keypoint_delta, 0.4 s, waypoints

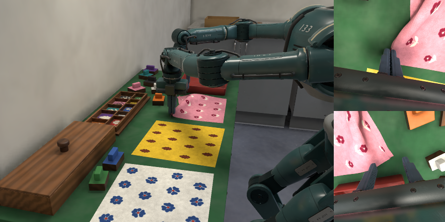R 56 436 1286, 0 100 0, -98 0 22, 56. L 20 470 1096, 1 100 0, 97 0 -23, 2. Base. Camera 490, 0 40 92, 100 0 0

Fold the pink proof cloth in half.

R498502500500500500500500500 L501501500503501499494500502 B500500500
